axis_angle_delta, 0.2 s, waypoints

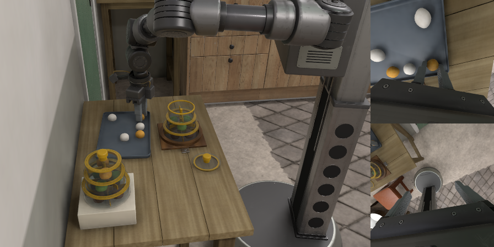R 352 -160 333, 0 0 -100, 0 -100 0, 110. L 573 155 20, 0 0 -100, -24 -97 0, 27. Base. Camera 349 1200 687, 6 -83 -55, -100 -9 2

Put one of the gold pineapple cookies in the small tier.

right position: 0.0 0.0 0.0
left position: -0.7 0.4 4.9; gripper: 2.6
base: 0.0 0.0 0.0
